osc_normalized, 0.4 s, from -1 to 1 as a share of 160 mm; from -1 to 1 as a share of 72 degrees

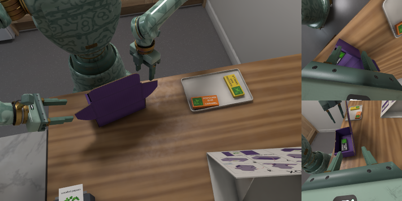R 594 -169 196, -4 82 -57, 100 6 1, 60. L 511 143 130, 8 -7 -99, 92 39 4, 62. Base. Camera 1046 -54 876, -47 19 -86, 40 92 -2

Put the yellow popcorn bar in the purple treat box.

[0.000, 0.000, 0.000, 0.000, 0.000, 0.000, -0.08, 0.164, 0.517, -0.052, -0.044, -0.037, 0.181, -0.17, 0.000, 0.000, 0.000]
